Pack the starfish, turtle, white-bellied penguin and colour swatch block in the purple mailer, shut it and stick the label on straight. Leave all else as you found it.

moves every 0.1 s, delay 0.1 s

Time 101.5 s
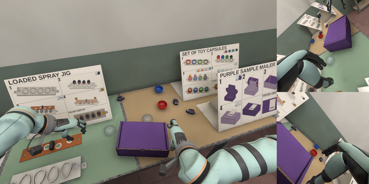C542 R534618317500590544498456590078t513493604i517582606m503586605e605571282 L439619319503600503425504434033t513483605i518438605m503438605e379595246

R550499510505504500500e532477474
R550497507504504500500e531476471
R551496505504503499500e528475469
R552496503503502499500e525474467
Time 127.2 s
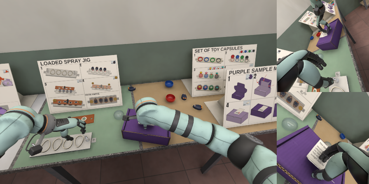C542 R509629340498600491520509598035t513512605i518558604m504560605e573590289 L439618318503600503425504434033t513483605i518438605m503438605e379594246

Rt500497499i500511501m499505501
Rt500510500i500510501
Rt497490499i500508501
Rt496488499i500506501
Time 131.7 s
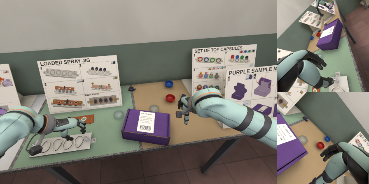C542 R547613341500600504498496600063t509492603i518570605m503565605e610580274 L439619318503600503425504434033t513483605i518438605m503438605e379594246

hold
hold
hold
hold
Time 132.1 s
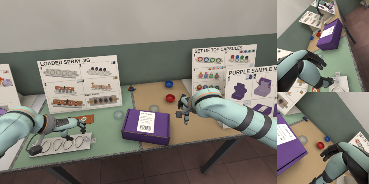C542 R547613341500600504498496600063t509492603i518570605m503565605e610580274 L439618319503600503425504434033t513483605i518438605m503438605e379594246

done
